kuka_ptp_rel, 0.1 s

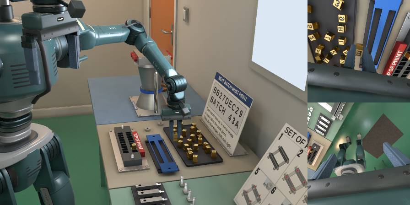R joints 151 41 -119 102 -45 97 -128, 370 -191 520, 0 0 -100, 0 -100 0, 110. L joints 81 78 -112 102 -99 60 -29, 372 432 87, 0 1 -100, -83 -56 0, 15. Torso joints 492. Base. Camera 887 -752 749, -42 82 -38, 89 46 0

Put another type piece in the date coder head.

R: PTP_REL {A1 -0.04, A2 -0.02, A3 -0.01, A4 -0.05, A5 -0.01, A6 0.00, A7 -0.03}
L: PTP_REL {A1 -1.43, A2 3.47, A3 0.11, A4 4.52, A5 -2.79, A6 -0.30, A7 13.91}
L: GRIP(0.0)
